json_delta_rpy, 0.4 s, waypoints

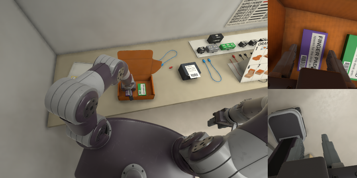R 234 -352 190, 1 -1 -100, -1 -100 1, 38. L 422 143 27, 26 7 -96, 25 -97 0, 63. Base. Camera 6 13 824, 47 10 -88, 22 -98 0

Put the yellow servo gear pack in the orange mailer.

{"right": {"position": {"x": -0.8, "y": -0.2, "z": 0.2}}, "left": {"position": {"x": -1.9, "y": 13.1, "z": 86.5}, "rotation": {"roll": -0.3, "pitch": 1.1, "yaw": 0.0}}}
